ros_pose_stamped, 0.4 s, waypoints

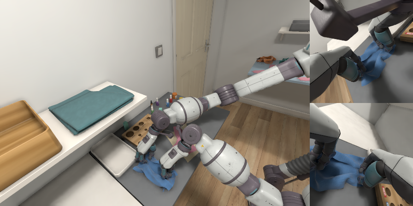R 865 144 19, 0 1 -100, 68 73 1, 13, tips 22 45 151, 30 77 153, 6 80 153. L 726 201 36, 1 2 -100, -69 -72 -2, 0, tips 21 -57 150, 34 -65 153, 5 -66 153. Base. Camera 624 604 755, 27 -78 -57, -96 -27 -9
right_pose: {position: {x: 0.8651, y: 0.1439, z: 0.0192}, orientation: {x: 0.368, y: 0.930, z: 0.003, w: 0.000}}
right_gripper: {position: 0.0127}
right_thumb: {thumb_x: 0.0223, thumb_y: 0.0452, thumb_z: 0.1507}
right_index: {index_x: 0.0297, index_y: 0.0766, index_z: 0.1526}
right_middle: {middle_x: 0.0061, middle_y: 0.0799, middle_z: 0.1534}
left_pose: {position: {x: 0.7261, y: 0.2007, z: 0.0356}, orientation: {x: -0.928, y: 0.374, z: 0.000, w: 0.009}}
left_gripper: {position: 0.0000}
left_thumb: {thumb_x: 0.0208, thumb_y: -0.0569, thumb_z: 0.1502}
left_index: {index_x: 0.0340, index_y: -0.0652, index_z: 0.1533}
left_middle: {middle_x: 0.0051, middle_y: -0.0662, middle_z: 0.1531}
base: {forward: 0.0000, left: 0.0000, turn_left: 0.000}

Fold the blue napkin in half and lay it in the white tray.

right_pose: {position: {x: 0.8650, y: 0.1442, z: 0.0185}, orientation: {x: 0.368, y: 0.930, z: 0.003, w: 0.001}}
right_gripper: {position: 0.0150}
right_thumb: {thumb_x: 0.0221, thumb_y: 0.0422, thumb_z: 0.1524}
right_index: {index_x: 0.0297, index_y: 0.0770, index_z: 0.1543}
right_middle: {middle_x: 0.0061, middle_y: 0.0775, middle_z: 0.1535}
left_pose: {position: {x: 0.7259, y: 0.2007, z: 0.0347}, orientation: {x: -0.928, y: 0.374, z: 0.000, w: 0.009}}
left_thumb: {thumb_x: 0.0258, thumb_y: -0.0843, thumb_z: 0.1360}
left_index: {index_x: 0.0287, index_y: -0.0456, index_z: 0.1434}
left_middle: {middle_x: 0.0064, middle_y: -0.0570, middle_z: 0.1485}
base: {forward: 0.0007, left: 0.0000, turn_left: 0.000}
